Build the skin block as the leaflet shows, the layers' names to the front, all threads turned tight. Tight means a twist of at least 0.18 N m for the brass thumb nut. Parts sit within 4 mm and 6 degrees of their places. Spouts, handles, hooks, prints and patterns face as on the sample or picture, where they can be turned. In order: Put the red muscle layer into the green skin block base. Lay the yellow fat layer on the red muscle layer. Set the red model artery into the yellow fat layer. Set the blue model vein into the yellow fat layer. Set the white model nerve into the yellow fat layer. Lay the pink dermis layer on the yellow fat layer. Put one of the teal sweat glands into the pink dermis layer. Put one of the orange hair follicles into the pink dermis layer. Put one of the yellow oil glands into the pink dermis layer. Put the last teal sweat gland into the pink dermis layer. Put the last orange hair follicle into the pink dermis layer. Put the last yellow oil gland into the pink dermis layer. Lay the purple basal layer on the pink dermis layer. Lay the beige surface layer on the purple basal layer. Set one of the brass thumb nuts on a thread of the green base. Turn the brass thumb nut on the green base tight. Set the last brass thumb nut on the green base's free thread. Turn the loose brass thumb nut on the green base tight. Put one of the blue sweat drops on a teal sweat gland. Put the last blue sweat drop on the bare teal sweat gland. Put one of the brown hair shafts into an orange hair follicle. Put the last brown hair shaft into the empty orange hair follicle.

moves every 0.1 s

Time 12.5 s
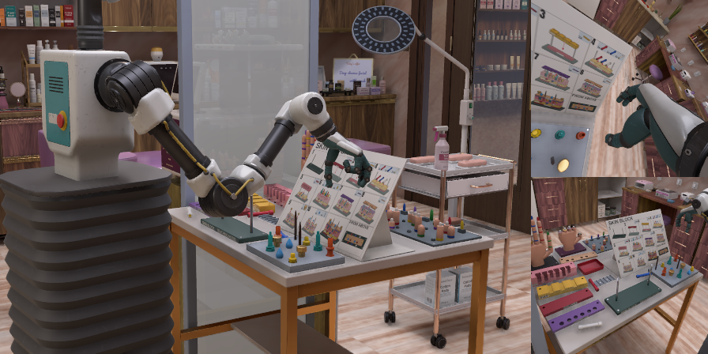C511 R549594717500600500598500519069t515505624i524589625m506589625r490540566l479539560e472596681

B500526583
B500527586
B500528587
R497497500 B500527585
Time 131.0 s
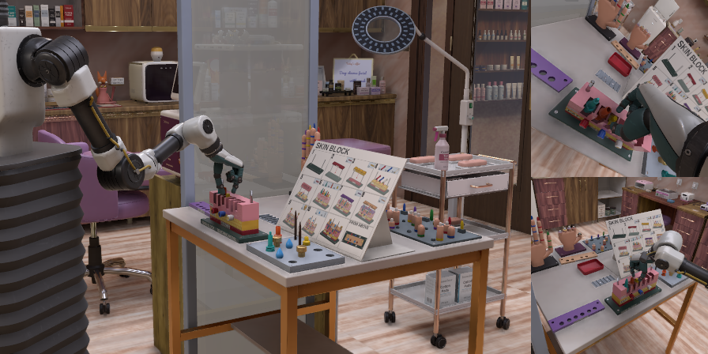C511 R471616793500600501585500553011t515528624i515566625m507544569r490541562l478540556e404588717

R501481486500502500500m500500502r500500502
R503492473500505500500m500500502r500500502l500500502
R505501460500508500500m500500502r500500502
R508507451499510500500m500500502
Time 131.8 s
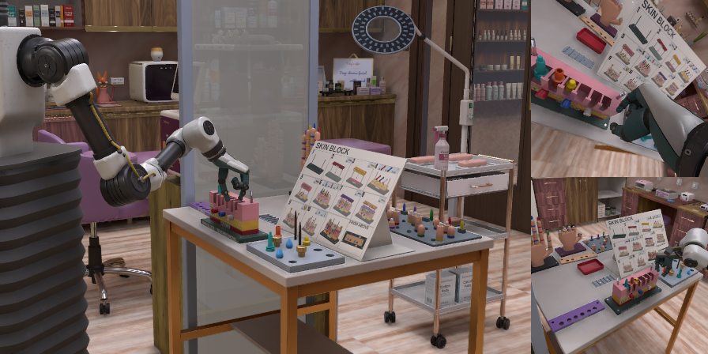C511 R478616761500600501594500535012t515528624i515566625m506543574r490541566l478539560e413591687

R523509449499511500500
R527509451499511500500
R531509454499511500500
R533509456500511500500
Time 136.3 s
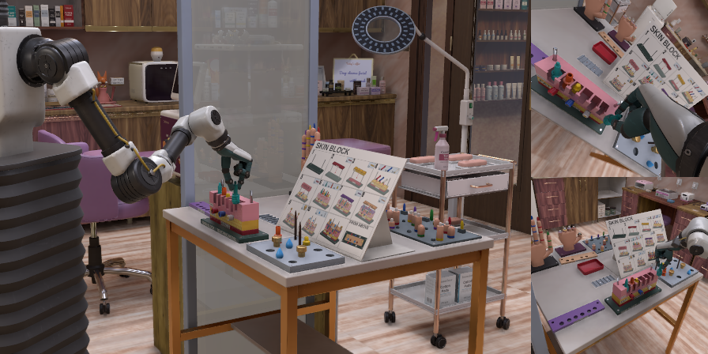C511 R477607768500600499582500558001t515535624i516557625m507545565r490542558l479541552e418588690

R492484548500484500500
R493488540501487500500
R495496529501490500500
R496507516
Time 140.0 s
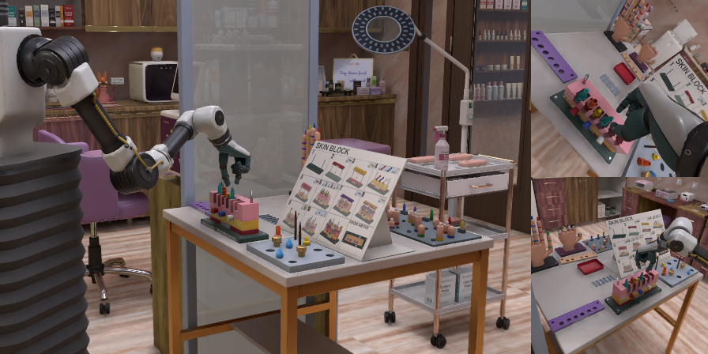C511 R475608786500600500568500573011t515528624i515565625m506544574r490541566l478539560e414587707

R508472488
R516485477
R524497467
R529507461
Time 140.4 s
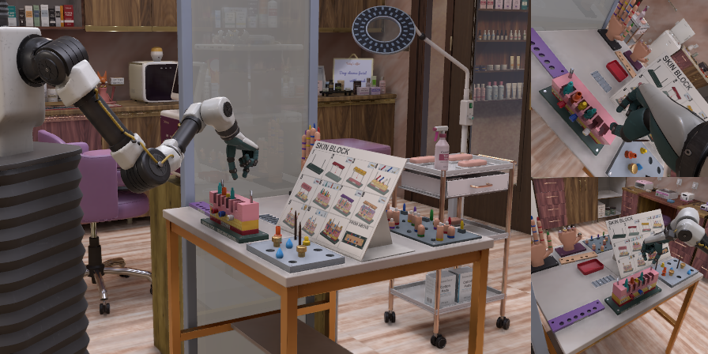C511 R482602776500600499568500574013t515527624i515566625m506544574r490541566l478539560e423584700

R532511458
R532512458
R532512458
R531512459
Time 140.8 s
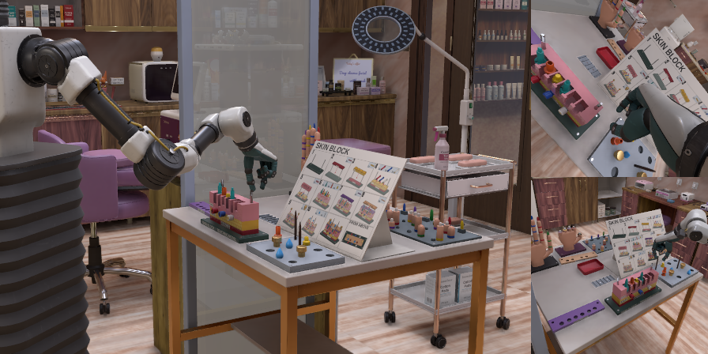C511 R496608759500600499568501574013t515527624i515566625m506544574r490541566l478539560e434576678

R531513458
R528518462
R524527468
R516531479
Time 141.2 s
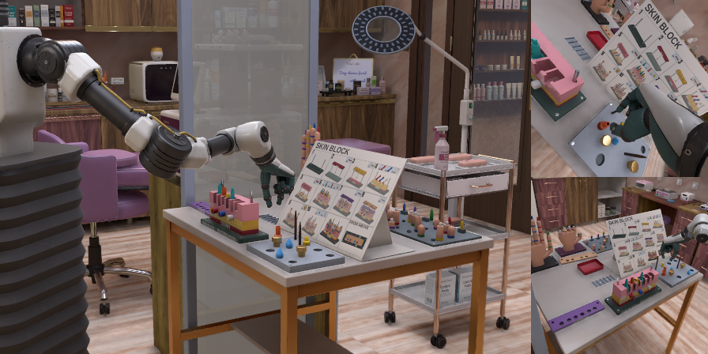C511 R507617745500600499568501574013t515527624i515566625m506544574r490541566l478539560e440566665

R508529489
R501520498
R499509500
hold
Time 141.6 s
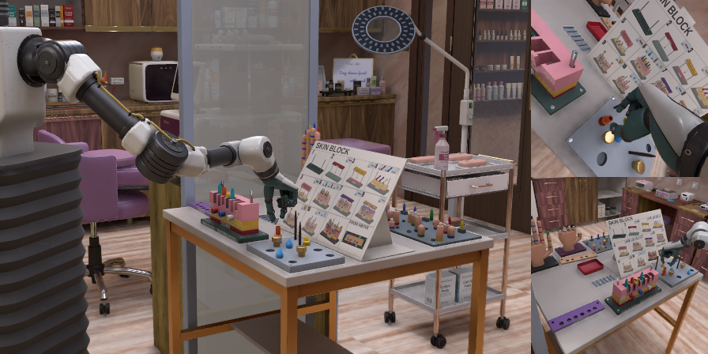C511 R508624744500600500568501574013t515527624i515566625m506544574r490541566l478539560e437569666

hold
hold
R500508501
R500518503501499500500t500505500i500496500
R499522503
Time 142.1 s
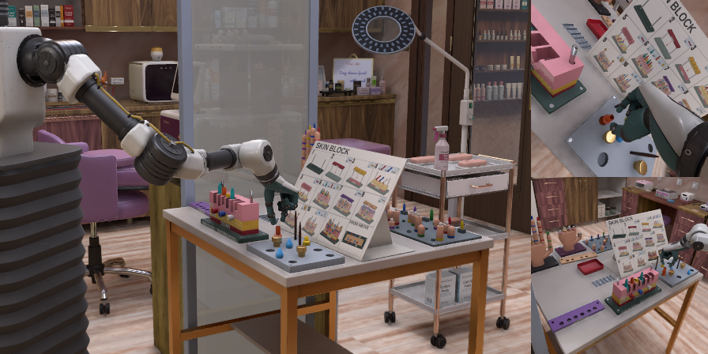C511 R508628744500600500567500574012t515528624i515566625m506544574r490541566l478539560e436572668

R499517502t500505500i500496500
R499509501t500504500i500496500
R499502500t500504500i501496500
Rt500504500i501495500
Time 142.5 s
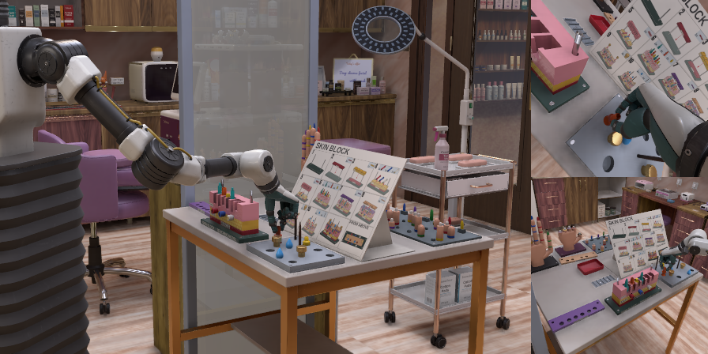C511 R508633744500600500567500574004t515533624i515561625m506544574r490541566l478539560e434574671

Rt500499500i500497500
Rt500504499i500496499m500500499r500500499
Rt501507497i501494497m500500497r500500497l501500497
Rt501508498i501495498
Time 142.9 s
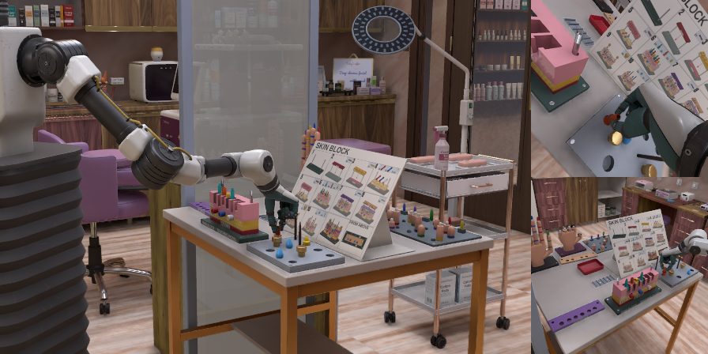C511 R508633744500600500567500574002t515534624i516559625m506544573r490541565l479539559e434574670

R499493501t501509498i501493498m500500497r500500497
R498483500m500500497r500500497l501500497
R498471500t500507498m500500497
R498462500m500500497r500500497
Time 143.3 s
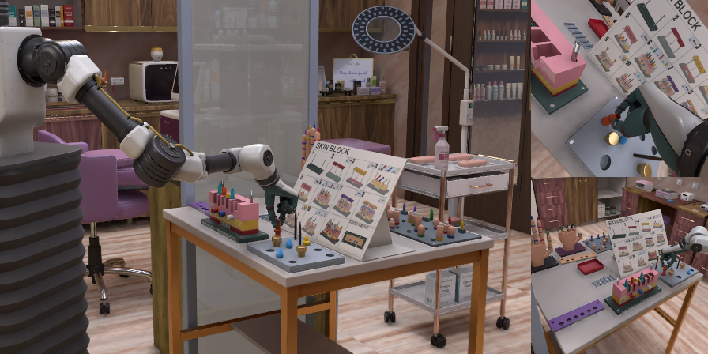C511 R508627744500600500567500574001t515535624i516559625m506544569r490540561l479539555e436571668

R492457503m500500497r500500497l500501498
R483454508
R470460515t501507498m500500497r500501498
R460469521
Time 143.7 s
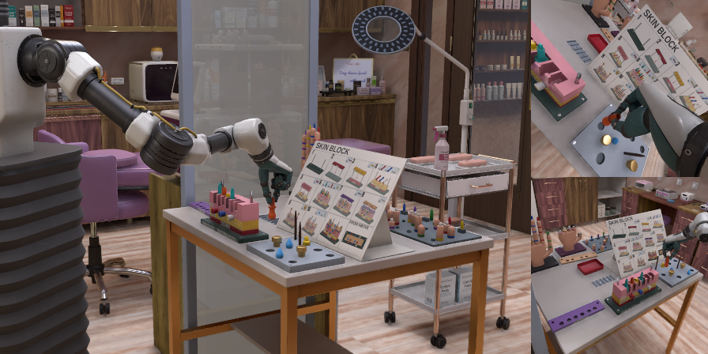C511 R502611747500600500567499574001t515535624i516559625m507544566r490540559l479540553e441563661

R455479528r499501499l500501499
R457485534
R463486542500500500500
R471487548
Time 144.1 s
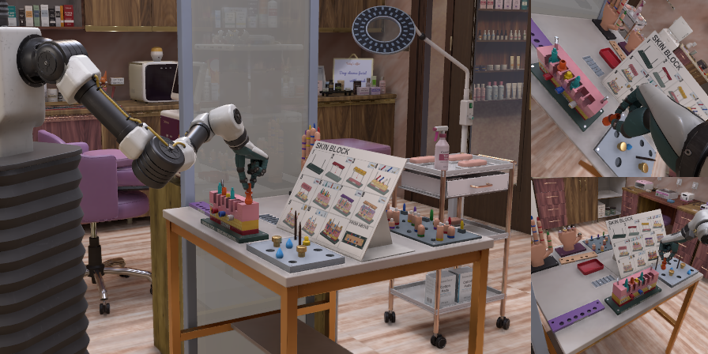C511 R486604760500600501567499574001t515535624i516559625m507544565r490541558l479541552e433575672

R478488548
R483491545
R488498534
R493508521
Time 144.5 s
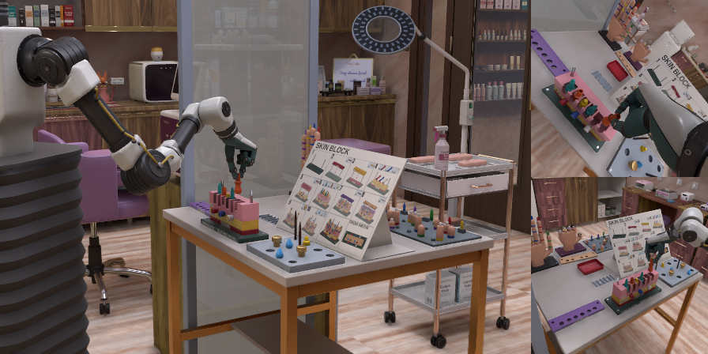C511 R479601778500600500567500574001t515535624i516559625m507544565r490541558l479541552e422584698

R496511509
R498507502
hold
hold
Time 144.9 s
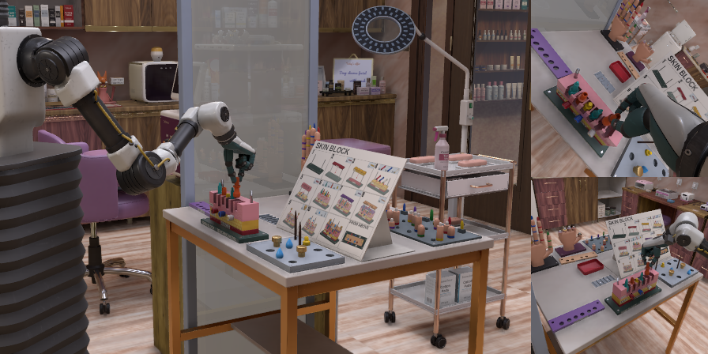C511 R478605780500600500567500574001t515535624i516559625m507544565r490541558l479541552e420586700

hold
R499502500
R499506500
R499509500
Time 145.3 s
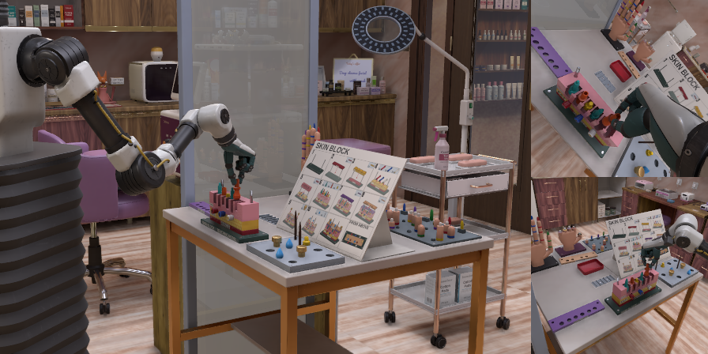C511 R478607780500600500567500574001t515535624i516559625m507544565r490541558l479541552e419586700

R498510500
R498514499
R499517499
R499516499
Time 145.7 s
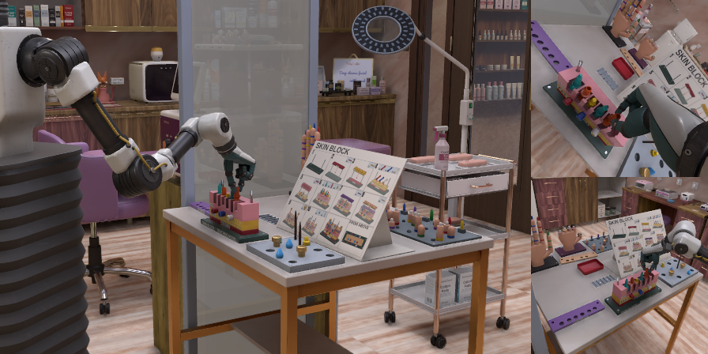C511 R478612780500600500567500574001t515535624i516559625m507544565r490541558l479541552e418587699

R499512500t501506498i501495498r500501500
R498508500t500502500i500498500
R498503500t500499500i500501500r500499500
R499500499t500497500i500503500r500499500
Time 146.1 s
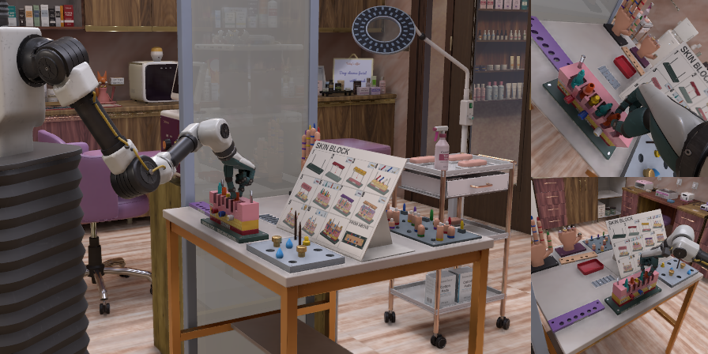C511 R478616780500600500567500574003t515534625i516560626m507544565r490541558l479541552e416588699

R499499499t500495500i499505500
Rt500493500i499506500m500499503r500500503l500499503
Rt500495500m500498504r500499504
Rt500498500i500502500m500500507
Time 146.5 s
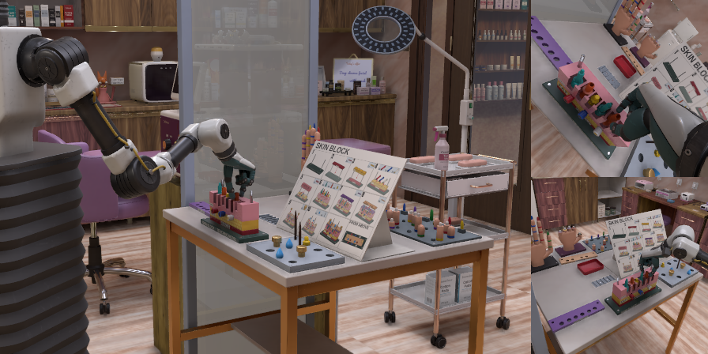C511 R478617780500600500567500574012t515528624i515566626m507543568r490540561l478540555e416588699

R499492500m500500505r500500502l500500502
R499482500m500501504r500500502
R501475498r500500502l500500502
R504474496500501500500m500500502r500500502
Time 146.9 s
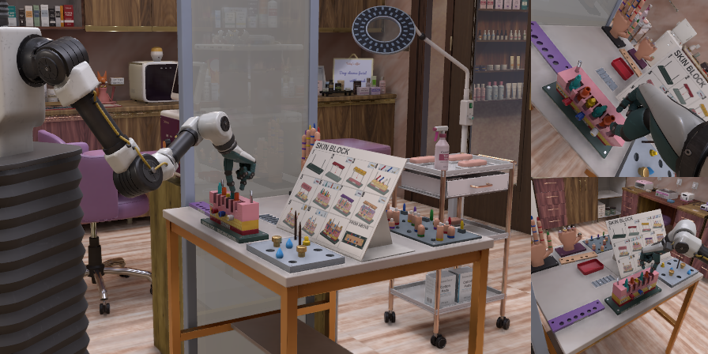C511 R479610779500600500567500574012t515528625i515566626m507544573r490540563l478540557e418587699

R512482489500502500500r500500502l501500502
R523493480500504500500r500500502
R533504471500505500500r500500502
R539508466500506500500l500500501
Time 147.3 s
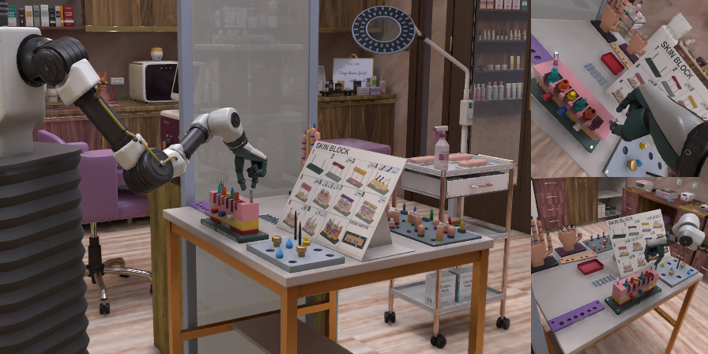C511 R487608773500600500571500571012t515528625i515566626m507543574r490540565l479540558e426583692

R542508464500507500500
R542507463500507500500l500499501
R542507463500507500500
R542508464500507500500
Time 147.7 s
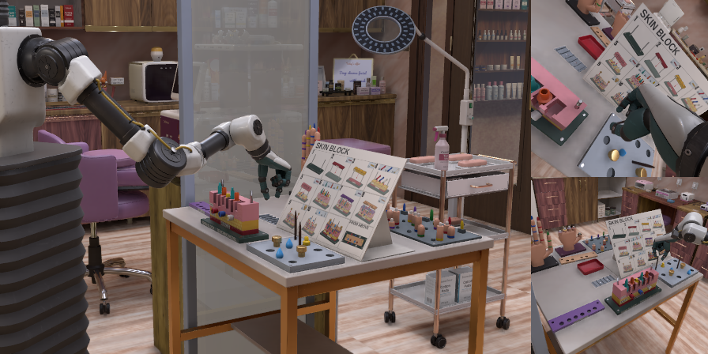C511 R506613756499600500578500563012t515528625i515566626m507543574r490540566l478539560e435575680

R542508464500507499500
R542508464500507499500
R538513466500506499500
R532522472500505500500
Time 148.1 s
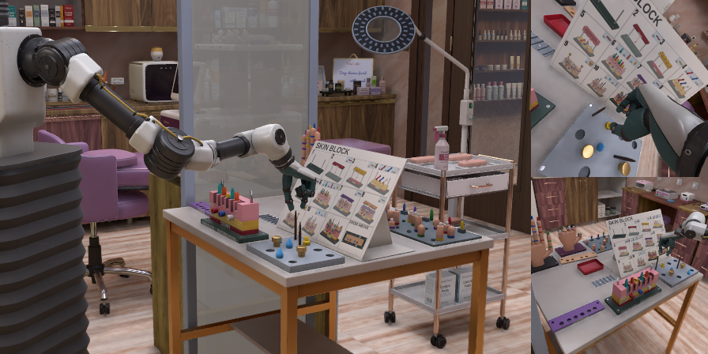C511 R521617744500600500582500557012t515528625i515566626m507543574r490540566l478539560e440569676

R522529481500504500500
R511529491
R502521497
R499509500499500499500
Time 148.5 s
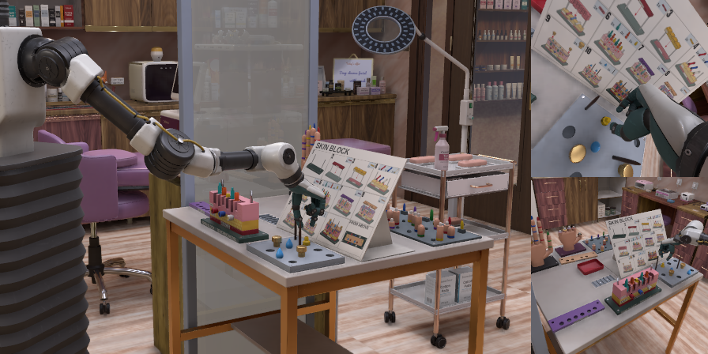C511 R528628738499600500584500554012t515528625i515566626m507543574r490540566l478539560e440570681

R498500500
hold
hold
R500508501
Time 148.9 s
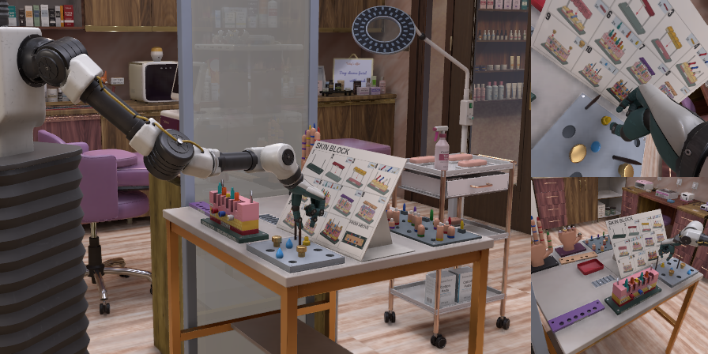C511 R527629738500600500584500554012t515528625i515566626m507543574r490540566l478539560e439571681

R500518501t500506500i500494500
R499522501
R499516500i501493500
R499508500t500505500i501493500
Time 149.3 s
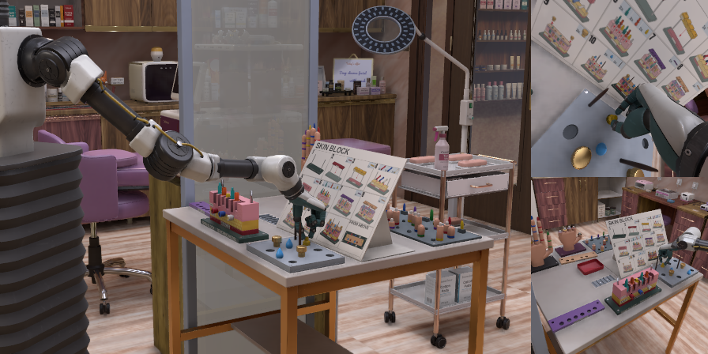C511 R528637738500600500584500554003t515533625i516560626m507543574r490540566l478539560e438572687

Rt500505500i501494500
Rt500501499i500497499
Rt501505498i501494498m500500499r500500499l501500499
Rt501508497i501492497m500500497r500500497l501500497
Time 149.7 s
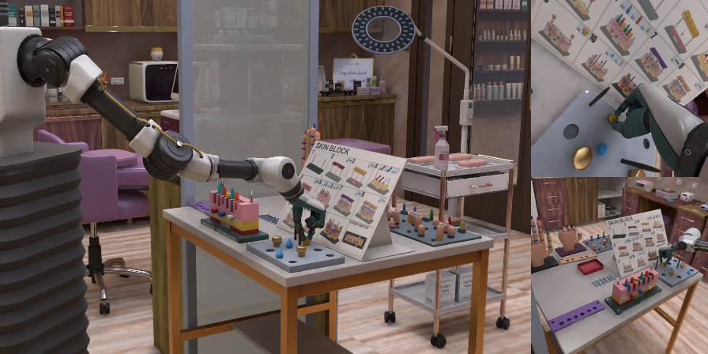C511 R528637738500600500584500554001t515534624i516557626m507543573r490540566l479539559e438572688

hold
Ri501492497m500500497r500500497l501500497
R498492499m500500497r500500497l501500497
R498482499m500500497
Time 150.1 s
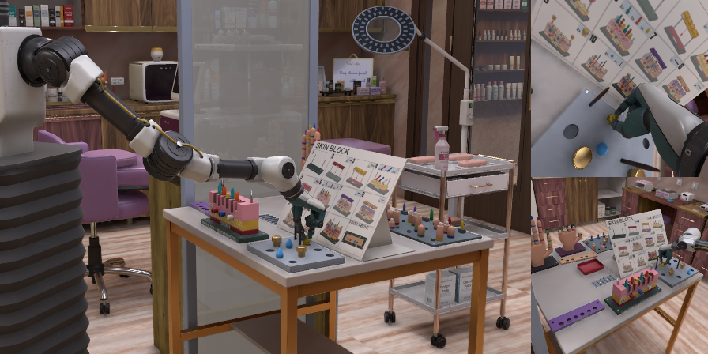C511 R528637738500600500584500554001t515535624i516557626m507543570r490540562l479539556e438572687

R496471500m500500497r500500497l500501498
R492467502
R483468505m500500497r500501498l500501499
R469472510
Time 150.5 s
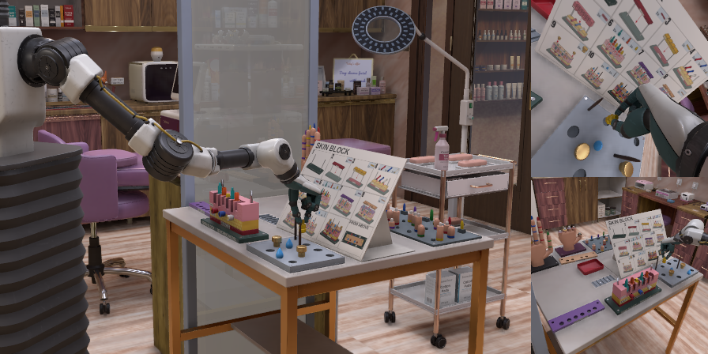C511 R524624740500600500584500554001t515535624i516557625m507544566r490540559l479540553e439571679

R457475514m500501498l500501499
R451475517r499501499
R451474520
R453474525
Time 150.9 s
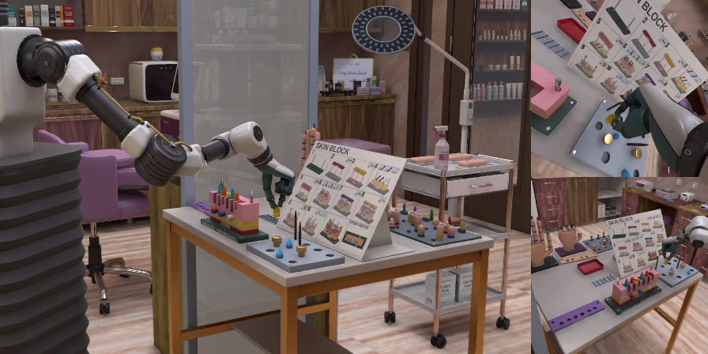C511 R507616746501600500584499554001t515535624i516557625m507544565r490541558l478541553e436572669

R457474531r500501499
R460474536
R464474540
R467475542500500500500
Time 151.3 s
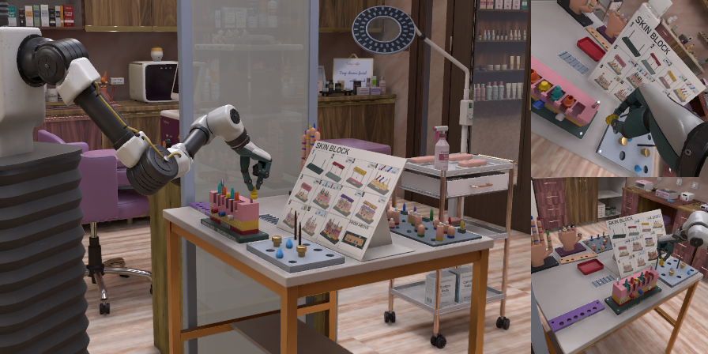C511 R490605761500600500585500553001t515535624i516557625m507545565r490542558l478541552e430580680

R472483540
R477496534
R483510523
R491520512
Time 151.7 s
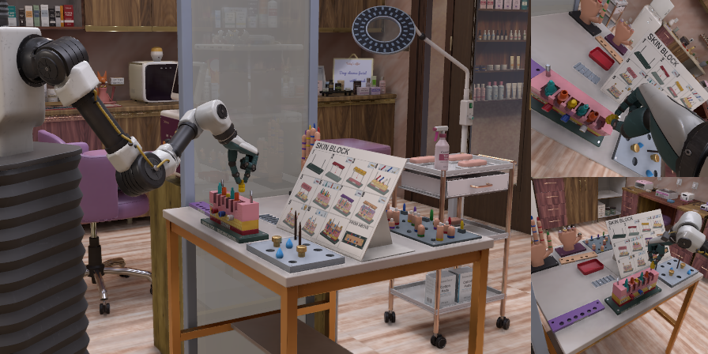C511 R482605774500600500585500553001t515535624i516557625m507545565r490542558l478541552e420586698

R496519504
R498510500
hold
hold
hold
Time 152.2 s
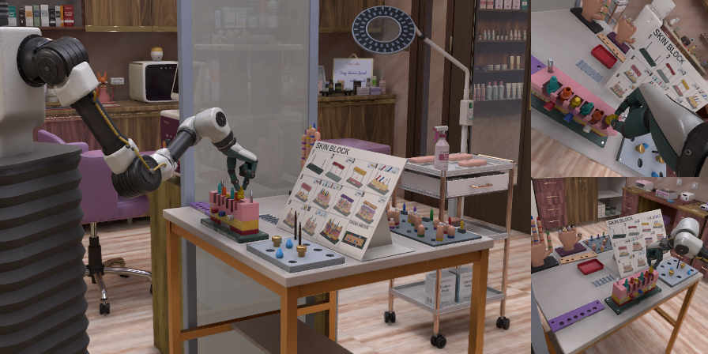C511 R482609774500600500585500553001t515535624i516557625m507545565r490542558l478541552e417587699

R499503500
R499507500
R499511500
R499512500
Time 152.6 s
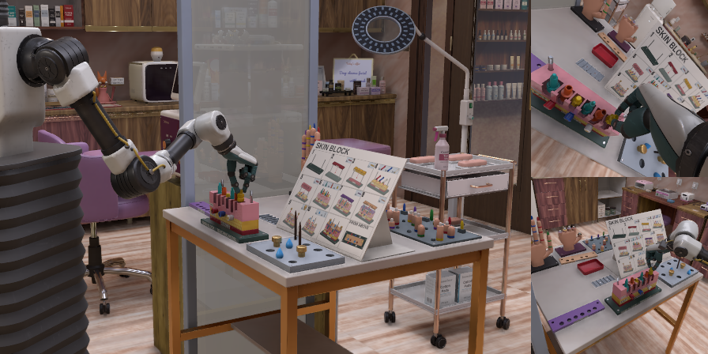C511 R482611774500600500585500553001t515535624i516557625m507545565r490542558l478541552e416588699

R499513500
R499512500t500506499i501494499
R499508500t500502500i500498500
Rt500499500i500501500
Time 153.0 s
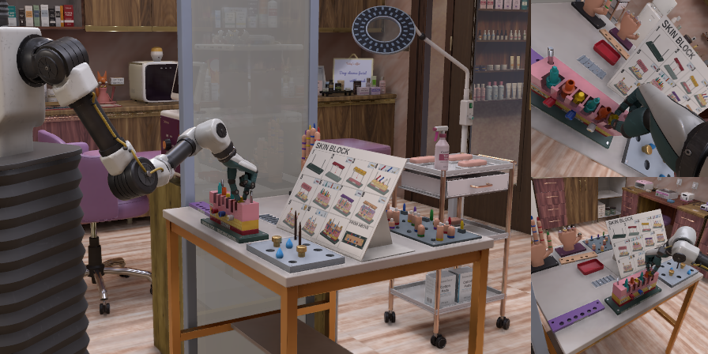C511 R482617774500600500585500553001t515534625i516558626m507545565r490542558l478541552e415589698

R499500500t500497499i500503499
Rt500495499i499505499
Rt500493500i499508500m500499503r500500502l500498502
Rt500496500i499509500m500498504l501498503
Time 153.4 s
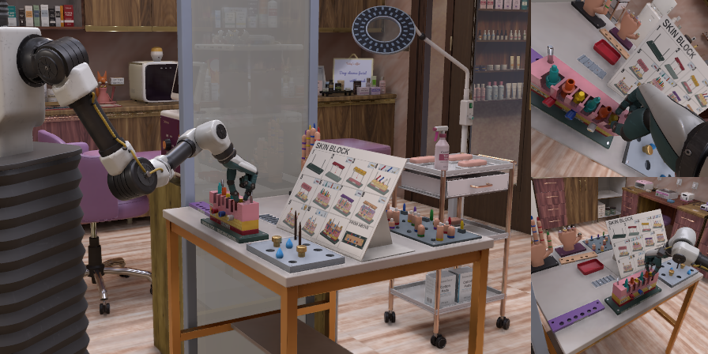C511 R482618774500600500585500553009t515529624i515562625m507544566r490542558l478541553e415589698

Rt500499500i499507500m500498505r500499506l500499506
R499494500t500501500i499505500m500498504
R499486500m499500502r500499504
R499483500i500499500m499500502r500500502
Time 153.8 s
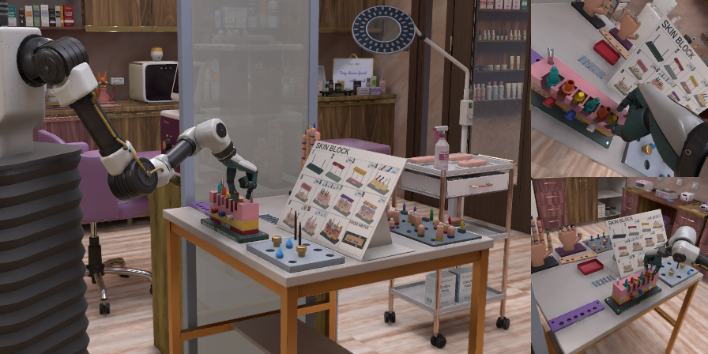C511 R482616774500600500585500553012t515528624i514569625m507542571r490541564l478539559e415589698

Ri500497500r500500502l501500501
Rm500501502
Ri500497500
hold
Ri500499500m500501501
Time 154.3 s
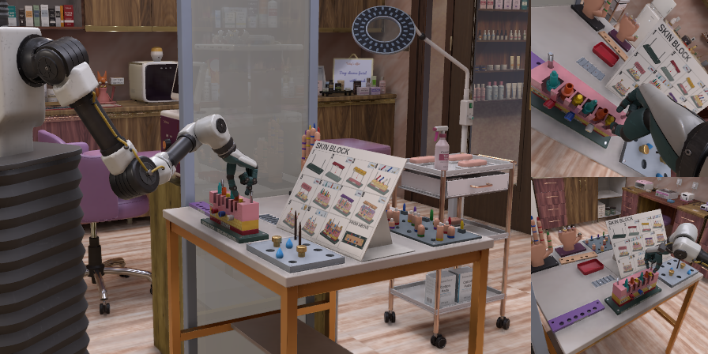C511 R482614774500600500585500553011t515528624i515566625m506543573r490541566l479539560e416588699

Rt500496501i500505501m500500505
Rt500483502i499519502m499505523
Rt500470501i505530501m498528544
Rt500466498i508531498m498554544
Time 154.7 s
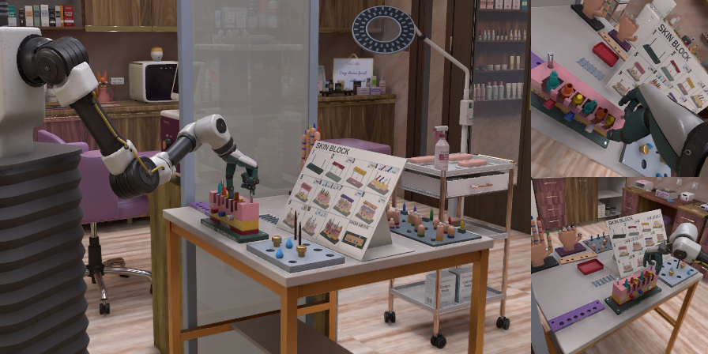C511 R482614774500600500585500553052t515506626i517591627m504557610r490541566l479539560e416588699

Rt500475497i508521497m500557527
Rm502534506
Rm502515500
Ri501501500
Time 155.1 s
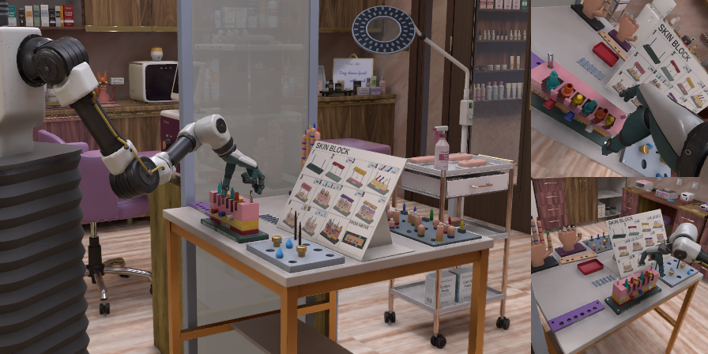C511 R482614774500600500585500553096t515488623i523606624m506604625r490541566l479539560e416588699

hold
Rm500501500
R499496500t500510502i500494501m500494500
R499486500t500516502i500488501m500488500
R499475500t500515501m500488500
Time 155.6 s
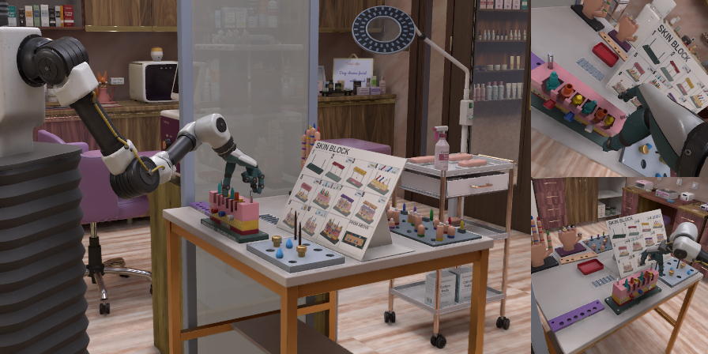C511 R482612774500600500585500553087t515497625i523598627m506600625r490541566l479539560e416588699

R499468499i500494499m500489500
R498470499t500501499i500500499m500495500
R499480500t500500499i500498500m500496500
R499491500t500501500i500501500m500499500
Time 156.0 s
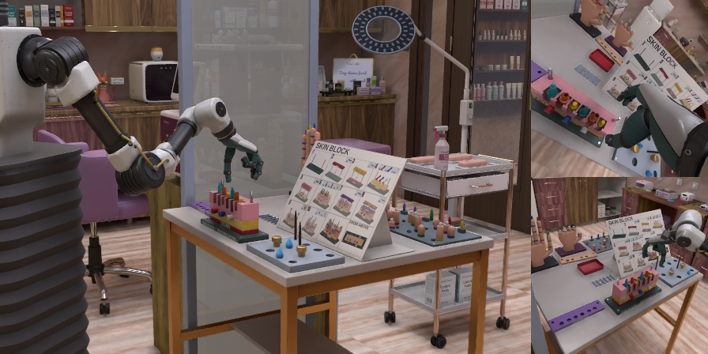C511 R482602774501600500585500553072t515504624i523592626m506590625r490541566l479539560e420586700

Rt500506500i500499500m500497500r500500499l500500499
Rt500500501i500497500m500499500r500499500l500499500
Rt500499500
Rm500501500r500500501 B501500504
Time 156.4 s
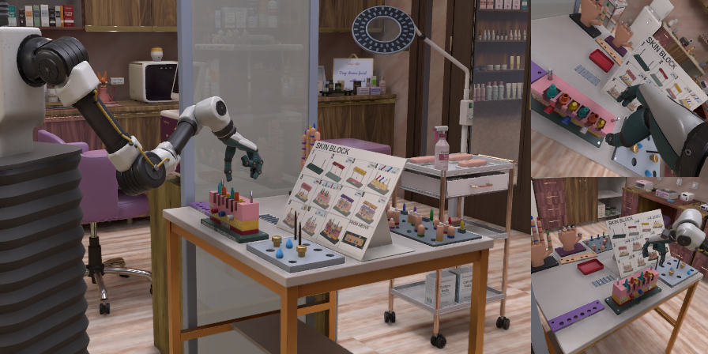C511 R482602774500600500585500553068t515506625i523589626m506588625r490540566l479539560e420586700

B506500516
Rl500501500 B513501533
B520502549
B525503561
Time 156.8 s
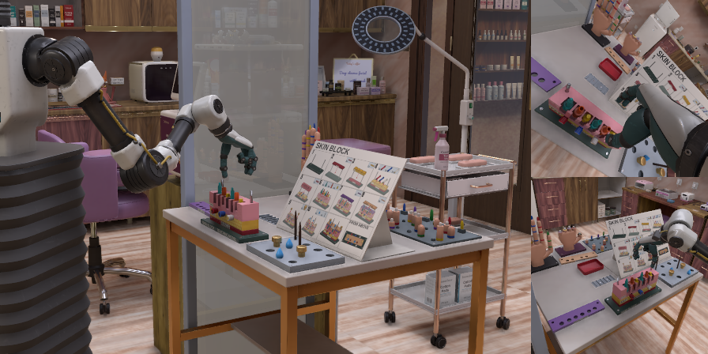C511 R478601785500600501581499559068t515505624i523589626m506589625r490540566l479539560e421586712

B529504569
B529504570
B527503567
B523503559
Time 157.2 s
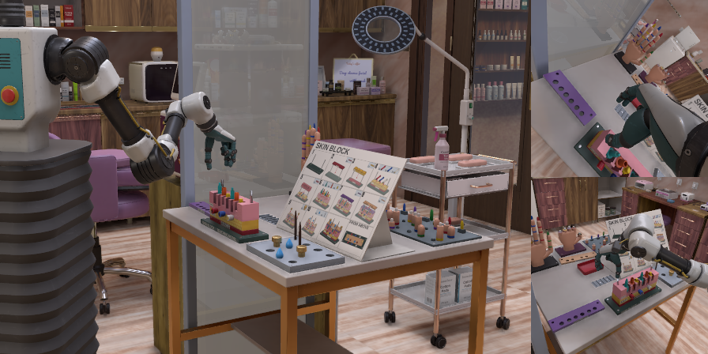C511 R463602825500600500568500573068t515505624i523589626m506589625r490540566l478539560e421586740

B518502547
B513501532
hold
hold
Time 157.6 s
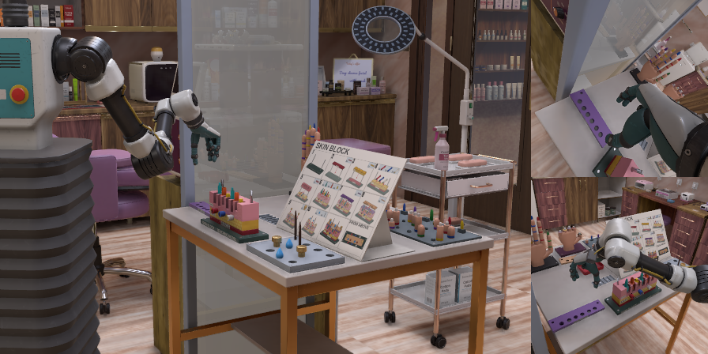C511 R449602846501600500559500581068t515505624i523589626m506589625r490540566l478539560e419586753

hold
hold
hold
hold
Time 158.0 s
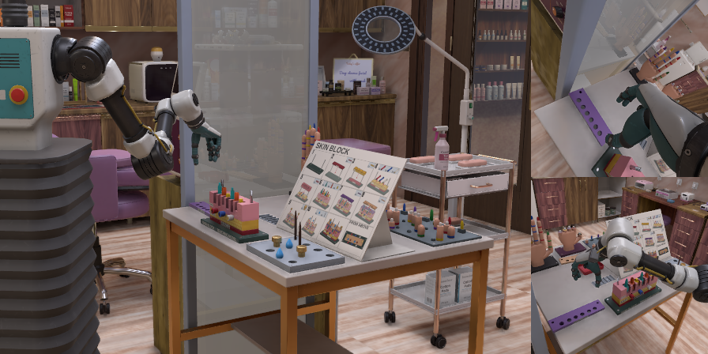C511 R450601844500600500559500581068t515505624i523589626m506589625r490540566l478539560e419586753

hold
hold
hold
hold
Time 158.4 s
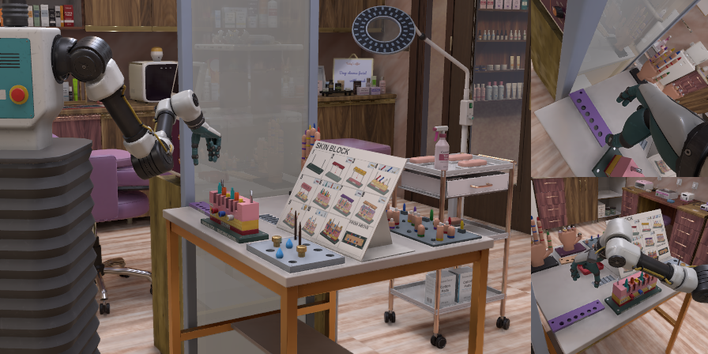C511 R450602845500600500559500581068t515505624i523589626m506589625r490540566l478539560e419586753

R499507502500504500500
R500517505500508500500
R500529508500512500500
R501536511501515499500
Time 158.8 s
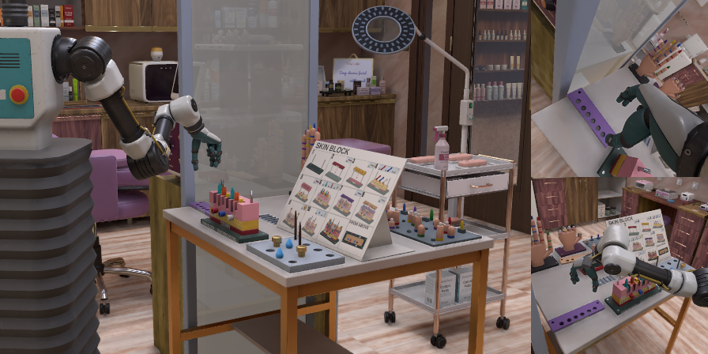C511 R450606846500600500564500577068t515505624i523589626m506589625r490540566l478539560e415587755

R501542512501518499500
R501543513501519499500
R501542512501518499500
R501539511501517499500
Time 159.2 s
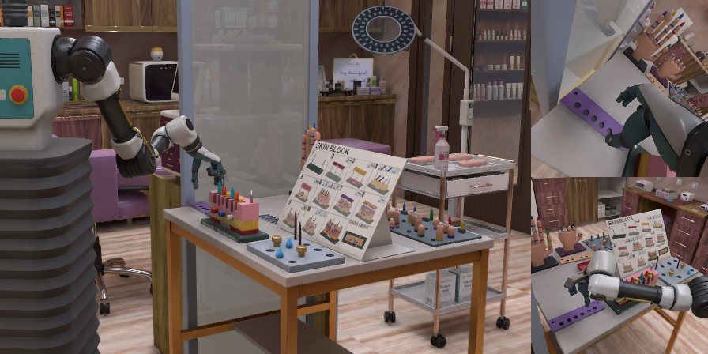C511 R451625852501600501582499557068t515505624i523589626m506589625r490540566l478539560e406587761

R501532508500514499500
R500523506500510499500
R500511503501505499500
hold
